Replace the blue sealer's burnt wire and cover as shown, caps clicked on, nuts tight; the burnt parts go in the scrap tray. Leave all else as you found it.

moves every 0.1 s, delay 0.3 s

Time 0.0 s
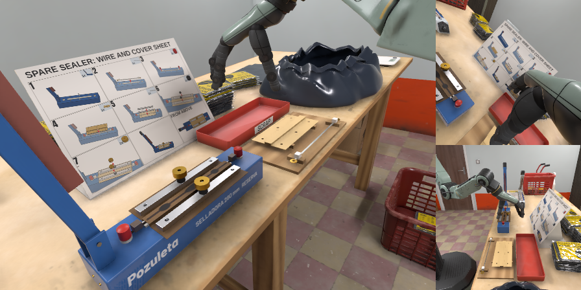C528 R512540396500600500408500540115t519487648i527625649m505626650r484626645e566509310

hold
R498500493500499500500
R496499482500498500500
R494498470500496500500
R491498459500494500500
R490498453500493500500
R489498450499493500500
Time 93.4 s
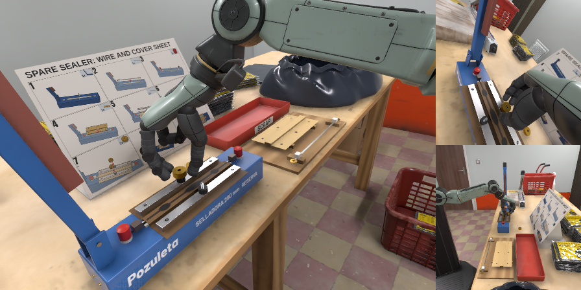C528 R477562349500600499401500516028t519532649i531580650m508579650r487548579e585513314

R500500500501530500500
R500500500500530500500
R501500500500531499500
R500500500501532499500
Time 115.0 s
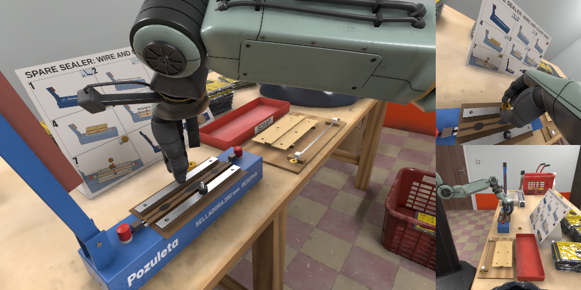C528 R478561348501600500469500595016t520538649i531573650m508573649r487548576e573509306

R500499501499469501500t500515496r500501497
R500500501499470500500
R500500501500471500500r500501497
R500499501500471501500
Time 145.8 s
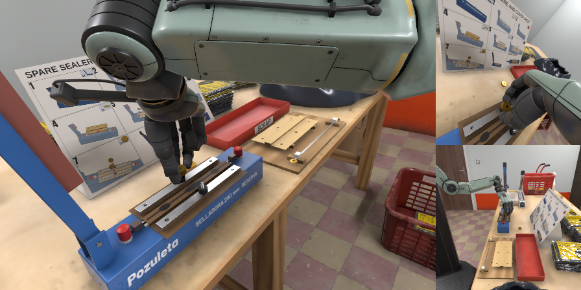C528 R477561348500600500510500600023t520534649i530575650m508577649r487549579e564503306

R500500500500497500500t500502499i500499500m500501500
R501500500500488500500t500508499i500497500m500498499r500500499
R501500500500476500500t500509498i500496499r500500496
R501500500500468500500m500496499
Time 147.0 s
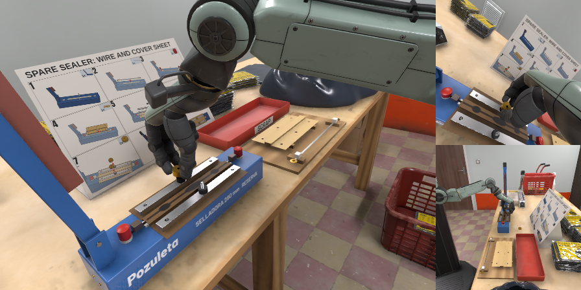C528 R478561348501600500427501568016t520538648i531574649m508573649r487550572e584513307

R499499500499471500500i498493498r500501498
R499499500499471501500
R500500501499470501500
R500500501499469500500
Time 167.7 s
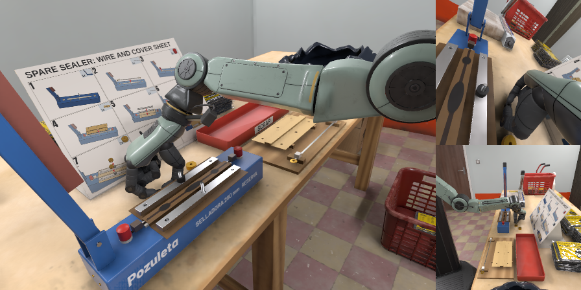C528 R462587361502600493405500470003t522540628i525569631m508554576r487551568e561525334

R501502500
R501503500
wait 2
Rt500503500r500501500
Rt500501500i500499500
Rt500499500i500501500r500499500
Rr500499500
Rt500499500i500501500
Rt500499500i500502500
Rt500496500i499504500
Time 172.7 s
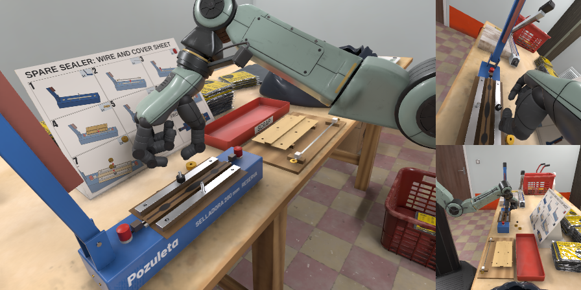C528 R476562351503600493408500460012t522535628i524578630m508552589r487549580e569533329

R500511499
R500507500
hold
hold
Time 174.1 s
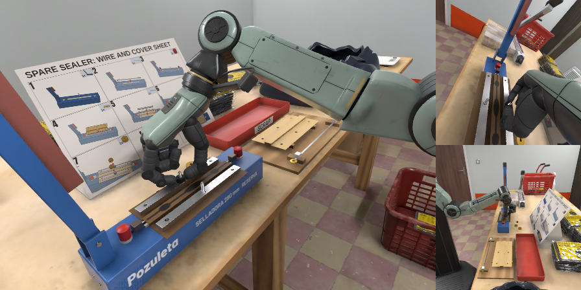C528 R477569349503600493409500460004t522539629i524572630m508552589r487549580e572535327

Rt500502498i500498498m500500496r500500496
Rt501504499i501496499
Rm500500496r500500497
Ri500497499m500500496r500500497
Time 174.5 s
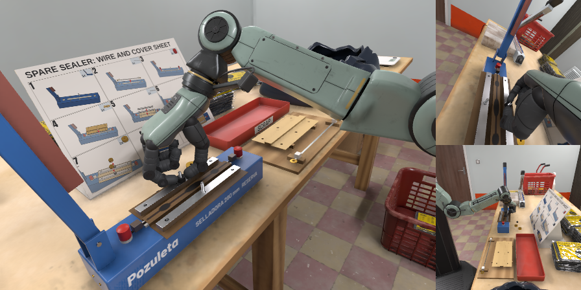C528 R477570349503600493409500460003t522539628i525570630m508552589r487549579e572535327

Rt500504499i500496499m500500496r500500497
Rm500500496r500500497
R500499500m500500496r500501497
R500496500
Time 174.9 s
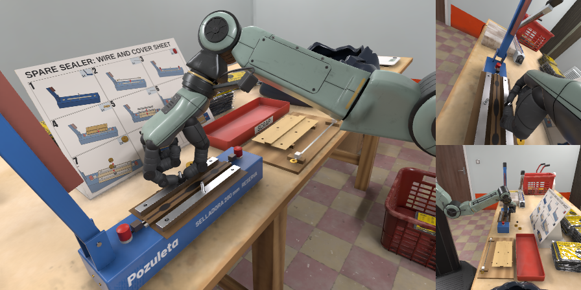C528 R477570349503600493409500460002t523540628i525569630m508552583r487549574e572535327

R500493500m500501497r500501497
R500491500
R500491500
R500491500m500501499r499502499
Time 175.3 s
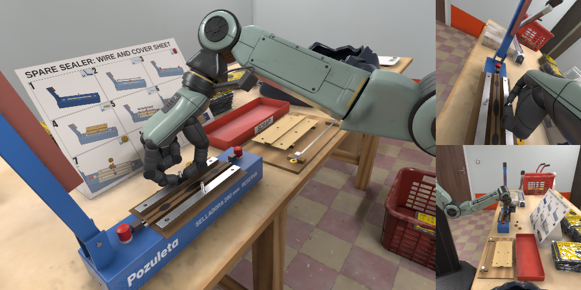C528 R477569349503600493409500460002t522540628i524569631m508552578r487550571e572535327

R500491500
R500489500
R499487500
R495484501500498500500
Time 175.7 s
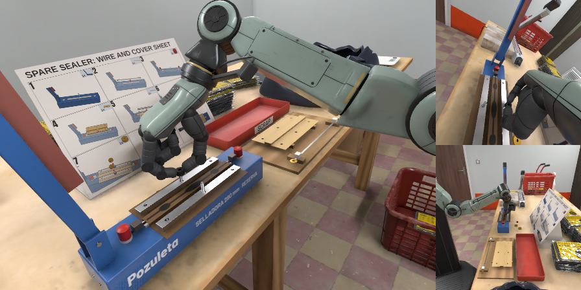C528 R477565349503600493409500460003t522540628i524569631m508554576r487550568e571534327

R488483501500495500500
R477489502500492500500
R469498503500489499500
R468506504500488500500
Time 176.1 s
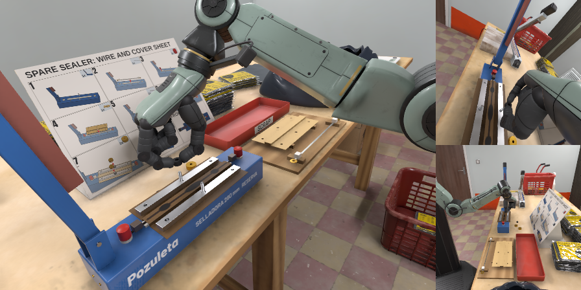C528 R476559349503600494409500459003t522540628i524569631m508554576r486552568e569533329

R473514504500490501500
R481524502500493501500
R490533501
R497539500
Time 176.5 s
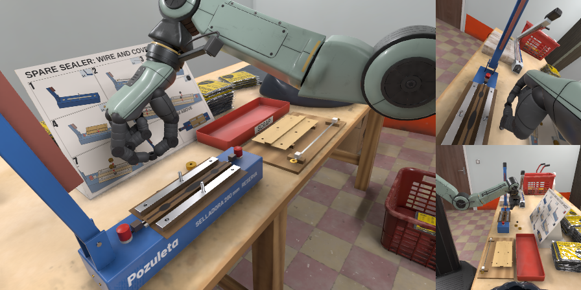C528 R464558351505600494416501445003t522540628i524569631m508554576r486552568e557521334

R500541500501500501500
R501537500
R501529500
R500520500
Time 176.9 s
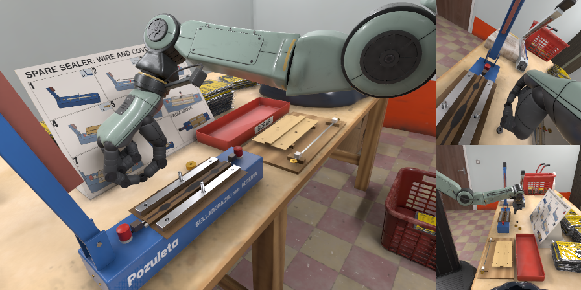C528 R459571351505600494420500440003t522540628i524569631m508554576r486552568e552516336

R500513501
R500509500
hold
hold
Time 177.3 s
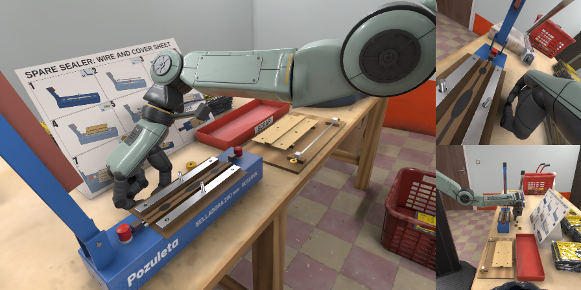C528 R459584351505600494420500439003t522540628i524569631m508554576r486552568e552516336

hold
R501500500t501503499
Rt500501500i500499500
Rt500499500i500501500
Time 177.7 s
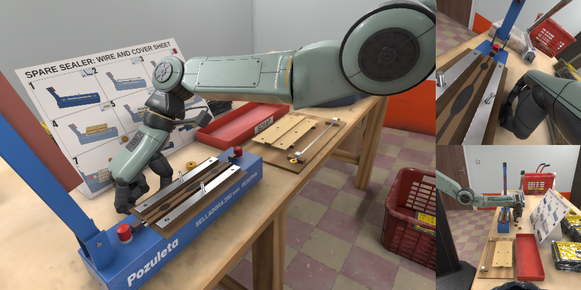C528 R459587351504600495420500440003t522540628i524569631m508554576r486552568e551515336

hold
Rt500499500i500501500
Ri500501500
Rt500497500i500503500
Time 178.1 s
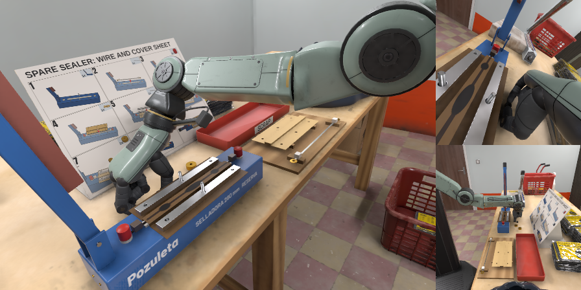C528 R459587351504600495420500440004t522539629i524570631m508554576r486552568e552516336

Rt500494500i499509499m500499503r500499503
Rm500498508r501497507
Rt500498500i499505500m500498509r501497508
Rt500501500m500499508r500498507
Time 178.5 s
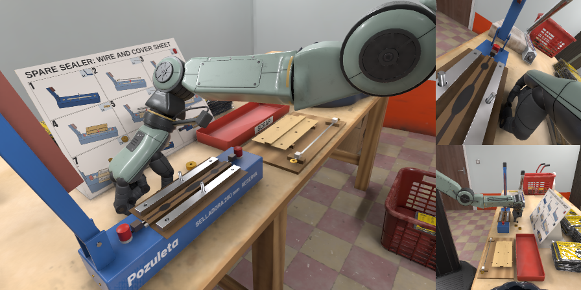C528 R459587351504600495420500440008t522537629i524572631m508554576r486552568e552516336

Rm500500506r500500505
Rr500500503
Rm500501502
hold
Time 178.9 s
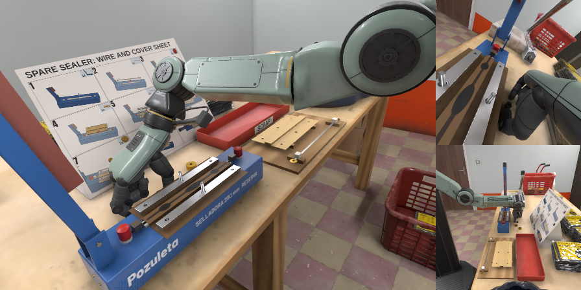C528 R459587351504600495420500440013t522534629i523579630m508552586r486548577e552516336

R500499500t500501500i500499500
R500490500
R500479500t501503499i501497499m500500498r500500498
R500467500t500502500i500498500m500500501r500500501
R501459500t500501500i500498500m500500501r500500501
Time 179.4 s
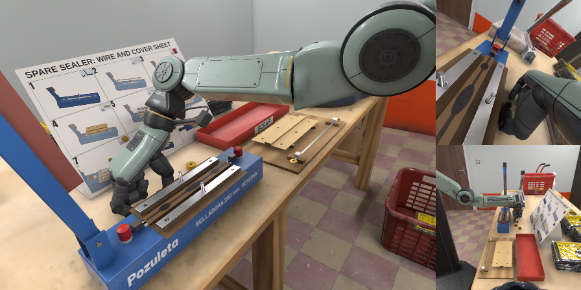C528 R459586351504600495420500440012t522534629i523579631m508553589r487548579e552516336

R501457500t500499501
R501458500500502499500t500499500
R501464499500505499500t500502499i500497499m500500498r500500498
R503473499500507499500t500501500i500500501m500500501r500499500
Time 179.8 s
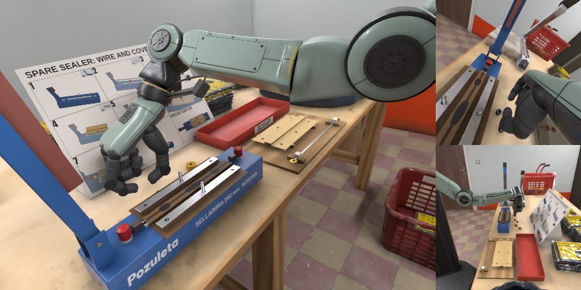C528 R459571351504600495420500440009t522536628i523577630m508552589r487548580e553517335

R505483498500511499500i500501500m500500501r500500501
R506491498500514499500i500501500r500500501
R508498498500516499500
R508500499501517499500
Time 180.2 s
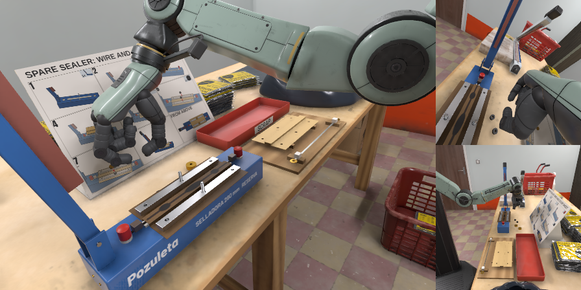C528 R460556351504600495415501447008t522537628i524576631m508552589r487548579e553518334

R508500498501518499500
R508500498501518499500
R508500498501517498500
R507500498501517498500
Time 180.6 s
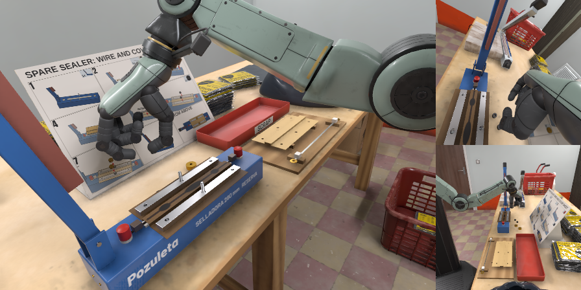C528 R463555350504600495405502470009t522537629i524576630m508552590r487548580e559525330

R507500498501517499500
R508501498501517499500
R508500498501518499500
R508500498502518499500
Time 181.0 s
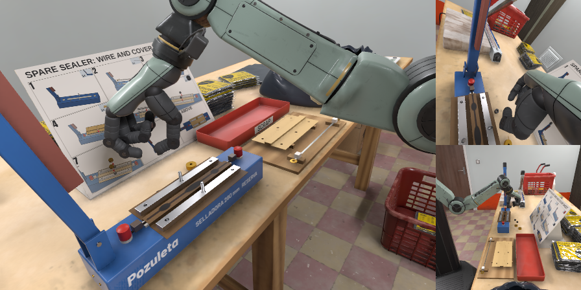C528 R466555349505600495400504497009t522537629i524576630m508552590r487548580e564531325

R508500498502517498500
R508500497501517498500
R508500498501517499500
R508500498501517499500
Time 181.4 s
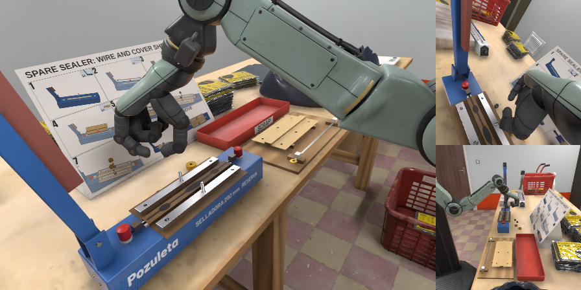C528 R470555349504600495403505524009t522537629i524576630m508552590r487548580e568535320

R507500498501518498500
R507501498501517498500
R507507498501514499500
R505513498501511499500
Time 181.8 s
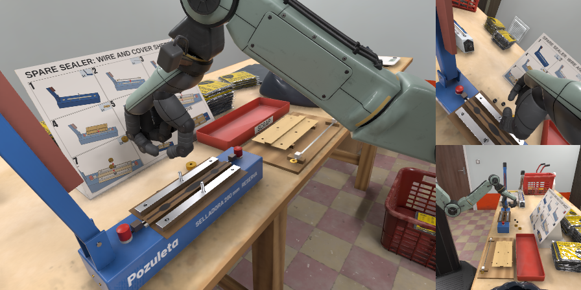C528 R473555348504600495413506549009t522537629i524576630m508552590r487548580e570537316

R503517499501507499500
R501517500
R501512500
R500504500
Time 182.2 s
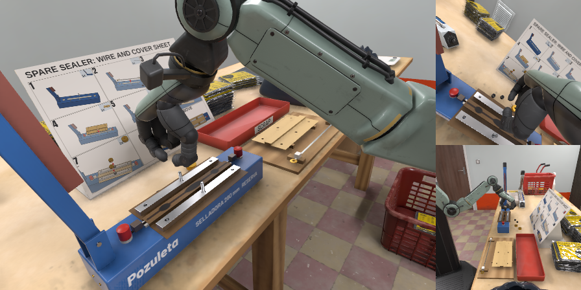C528 R476559347505600495425507566009t522537629i524576630m508552590r487548580e572539312

hold
hold
hold
R500500500500501500500
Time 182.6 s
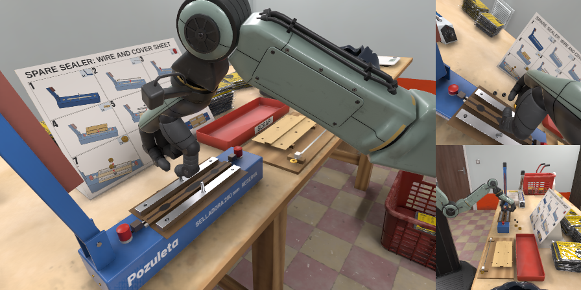C528 R476563347505600495426507567009t522537629i524576630m508552590r487548580e574540311

hold
hold
R497506497
R495512494
R496514495
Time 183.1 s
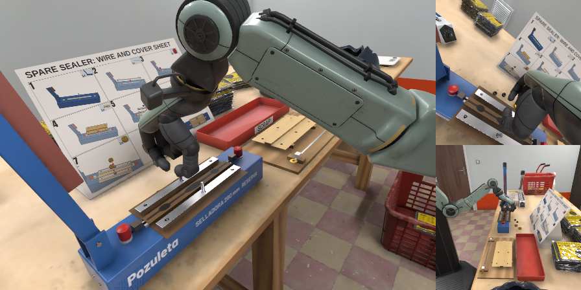C528 R476563347505600495426507567009t522537629i524576630m508552590r487548580e573540311

R497512497
R499512498
R500511499
R500507500
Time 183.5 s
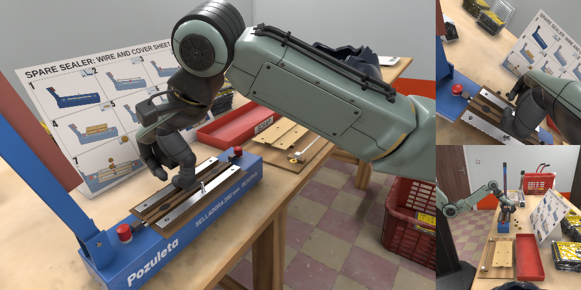C528 R474568345506600495426507567009t522537629i524576630m508552590r487548580e574540310

R501504500
hold
hold
Rt500503500i500497500
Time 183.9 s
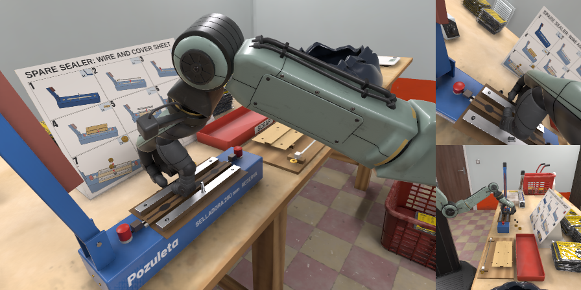C528 R474571345505600495426507567009t522537628i524576630m508553589r487548580e574540310

Rt500504500i500495500
hold
Rt500498501i500495500
Ri500495500
Ri500495500
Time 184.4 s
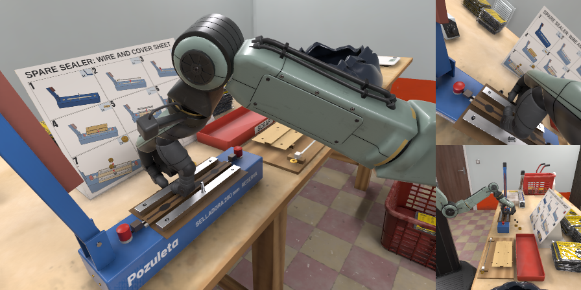C528 R474571345505600495426507567005t522539628i524573630m508553589r487548580e574540310

Rt501501500i501498499m499500500
Rt501503499i501498498m500500498r500500498
Rt501505499i501496498m500500496r500500497
Rr500500497
Ri500496499r500501497
Rm500500499
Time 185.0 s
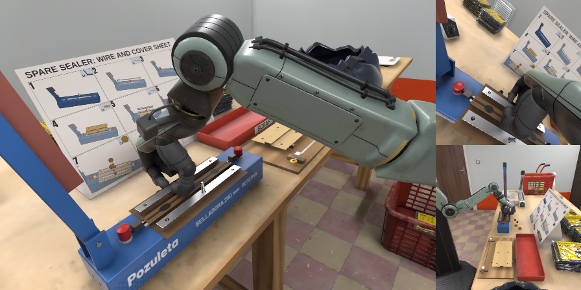C528 R474571345505600495426507567003t522539628i525569630m508553589r487548579e574540310

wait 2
R501502500
R501501500
R501500500
hold
R501500500t500505499i501494497m500500498r500500499
R501499500t500506498i501493496m500500497r500500498
R500498500m500500496r500500497
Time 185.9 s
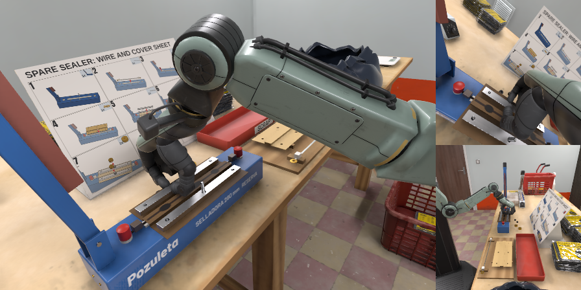C528 R474571345505600495426507567003t522539628i524569631m508553585r487549575e574540310

R500498500t501507498i502492496m500500496r500501497
R500498500t501507497m500500496r500501497
R500497500m500500497r500501497
R500496500m500501497r500501497
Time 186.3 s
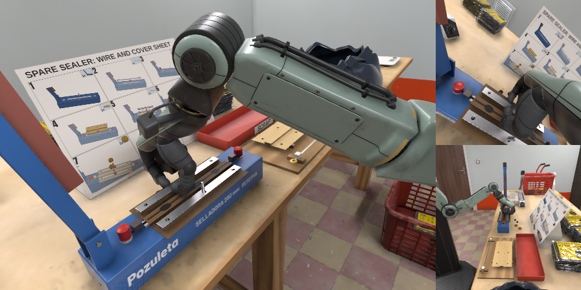C528 R474571345505600495426507567003t522539629i524569631m508553582r487549573e574540310

R500496500
R500497500
R500496500
R500496500
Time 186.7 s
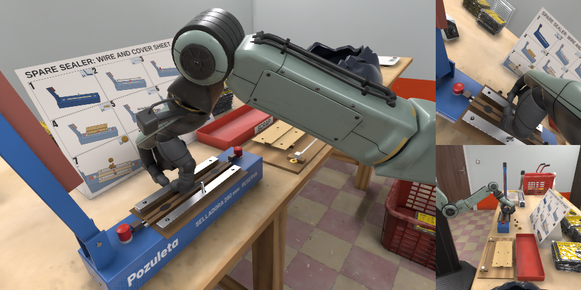C528 R474569345505600495426507567003t523539629i525569631m508554577r487551569e574540310

R500496500
R500496500t501509496i501491495m500500499r500501499
R500496500t501510495i501490494
R500496500t501512494i502488493
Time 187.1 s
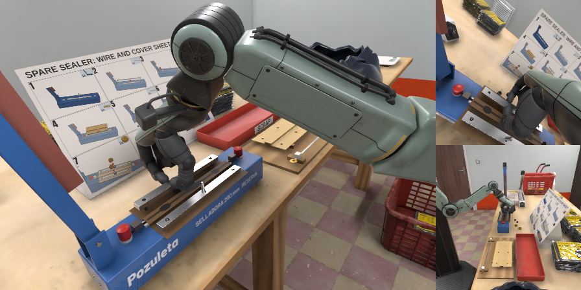C528 R474568345505600495426507567003t523539629i525569631m508554577r487551568e574540310

R500496499t501513494i502487493
R500496499t502515493i503486492
R500496500i503485491
R501496500
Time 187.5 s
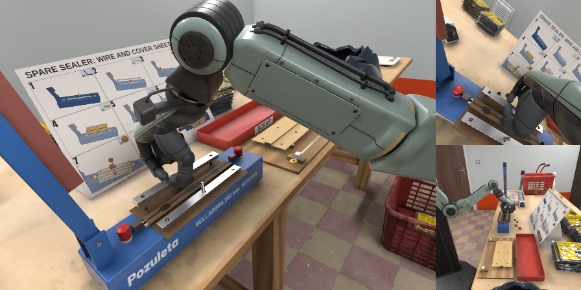C528 R474566345505600495426507567003t522539629i525569631m508554576r486552567e573540310

R500496500
R500497500
R500496500
R500495500
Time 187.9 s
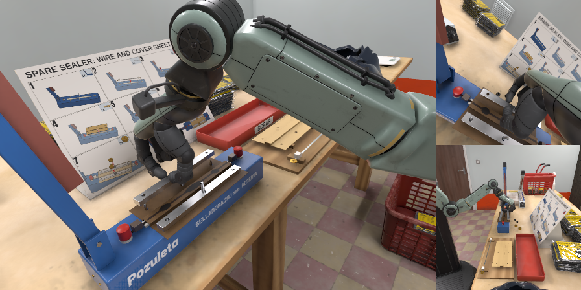C528 R474565345505600495426507567002t523540629i527568631m508554576r486552567e573539310

R500494500
R500494500
R500494500
R500495500
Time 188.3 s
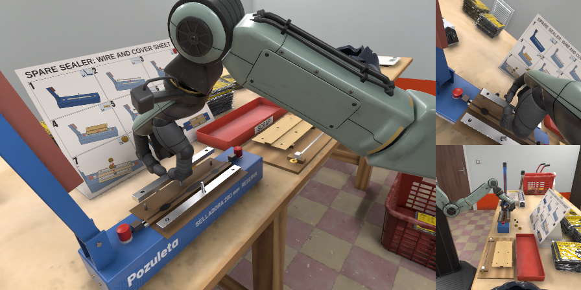C528 R474563345505600495426507567002t523540629i528568631m508554576r486552567e572539311

hold
hold
Rt502515492
hold
